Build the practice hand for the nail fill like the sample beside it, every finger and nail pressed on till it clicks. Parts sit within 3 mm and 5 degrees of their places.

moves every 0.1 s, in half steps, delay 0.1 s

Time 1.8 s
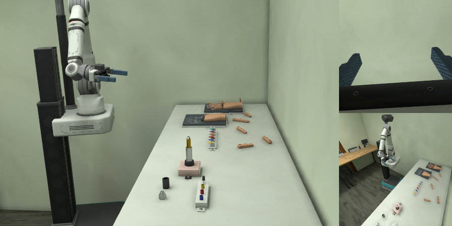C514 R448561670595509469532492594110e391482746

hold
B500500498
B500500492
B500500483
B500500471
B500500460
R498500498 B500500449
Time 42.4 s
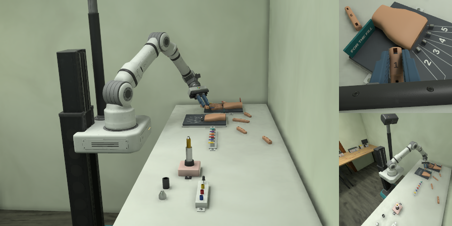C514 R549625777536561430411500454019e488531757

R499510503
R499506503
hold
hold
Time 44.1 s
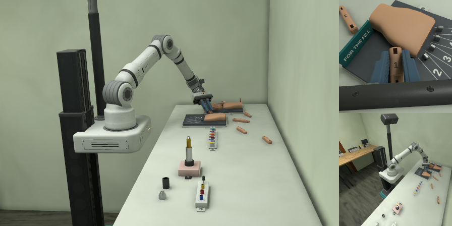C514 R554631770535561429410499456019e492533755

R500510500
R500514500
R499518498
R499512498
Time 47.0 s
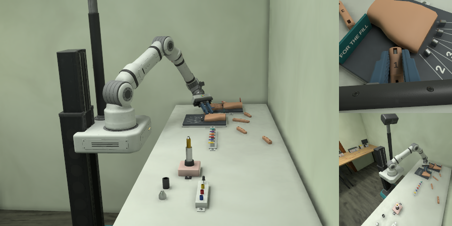C514 R554634770535561429410500456019e493535756

hold
hold
hold
hold
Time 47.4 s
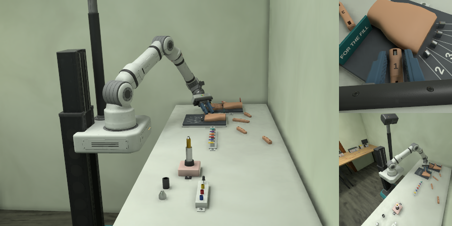C514 R554633770535561429410500456027e493535756

R500500500
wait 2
R500488500
R500476500
R502470499500494500500
R503472497501488502505
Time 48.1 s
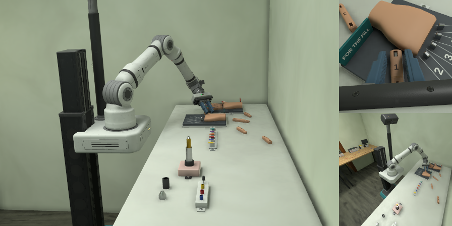C514 R554630770535561429410500456027e492532755

R506476498503482501500
R506480498503478501500
R508482498503474501500
R510484497503470501500
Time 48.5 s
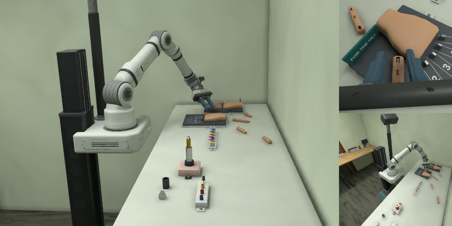C514 R555626770542562434416499446032e490527752

R513486494504466501500
R515486493504464501500
R515488493503462501500
R515490493503462501500
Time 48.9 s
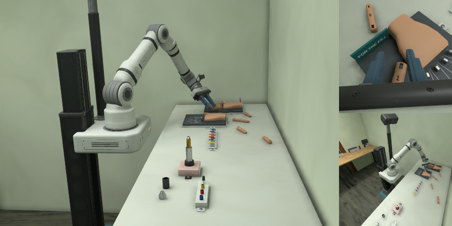C514 R558623768557565449433500425032e486516746

R515492493503462503500
R515494495503462503500
R515496495503460503500
R515496493502460506500
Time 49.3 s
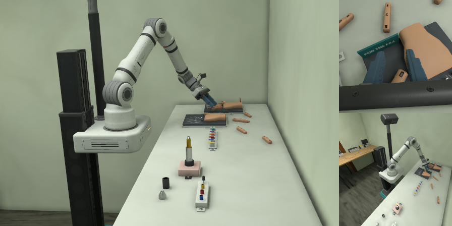C514 R561621767567567468456501410032e485510739

R513494494502462506500
R513496494500462506500
R513498496500462506500
R515496493498462507500
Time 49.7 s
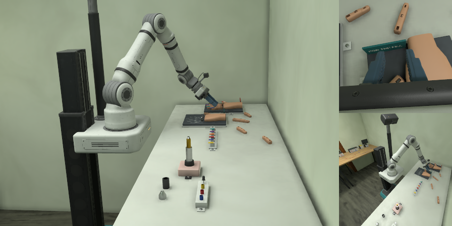C514 R564621766571570488483500401032e485504731

R513498494497462509500
R513498494495462510500
R513498494495464510500
R515498495495464510500
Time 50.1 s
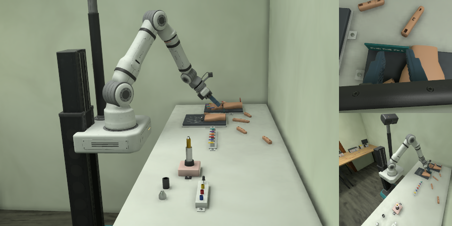C514 R566621765567574505510497401032e486501724

R515498495497464509500
R515500493497462511500
R515500493497462511500
R515498493497462511500
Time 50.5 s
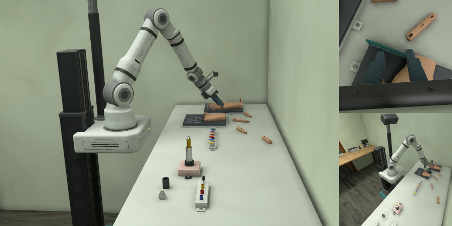C514 R569620764557580520536497407032e489500718

R515498495497464509500
R515500493498462507500
R515500493501462504500
R515500493503462503500
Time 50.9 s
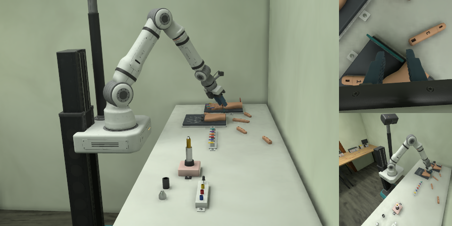C514 R572620763545583532560498420032e494501713

R515500495504462501500
R513502496504460501500
R513502496504460499500
R513502494501460497500
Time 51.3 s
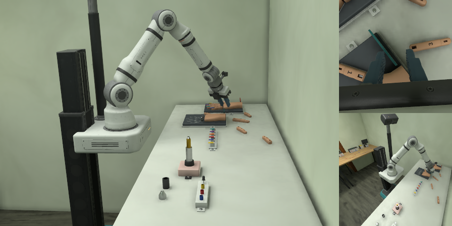C514 R575621762533582546580501439032e499504709

R513502494499462496500
R511502494497462497500
R513502494497462497500
R513502496497462497500
